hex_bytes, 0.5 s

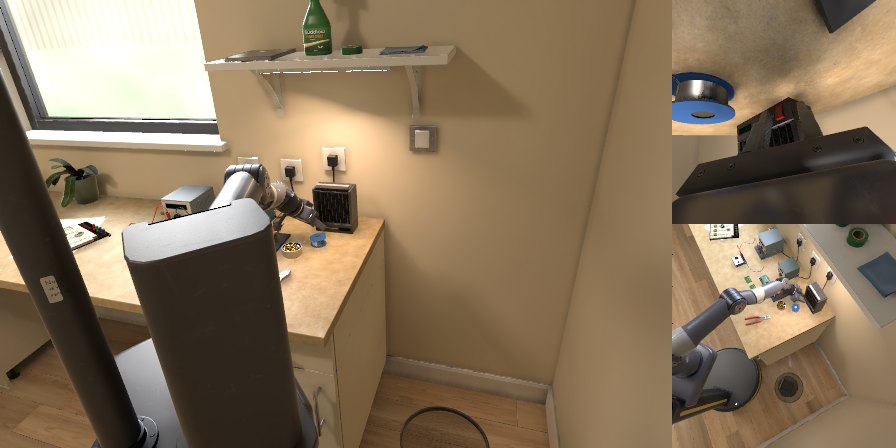R -111 678 1352, 47 74 47, -71 0 71, 38. Camera 1466, -3 45 89, 100 7 0

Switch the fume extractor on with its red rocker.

8137FC7F2815803814B70
